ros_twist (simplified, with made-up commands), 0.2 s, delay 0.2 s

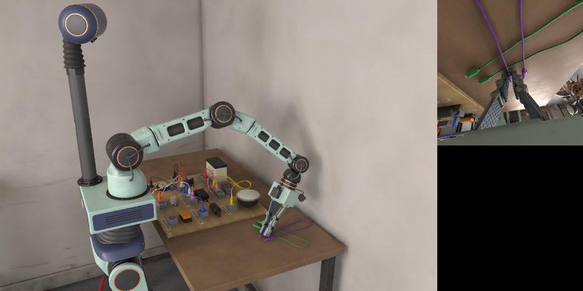R 509 -138 23, -51 -7 -86, 14 -99 -1, 11. Base. Camera -200 -1309 873, 38 86 -35, 91 -41 -1

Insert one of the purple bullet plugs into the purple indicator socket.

twist: {linear: {x: -0.004, y: 0.000, z: 0.096}, angular: {x: 0.00, y: -0.12, z: 0.15}}
gripper: {position: 0.000}
cmd_vel: {linear: {x: 0.000, y: 0.000}, angular: {z: 0.00}}
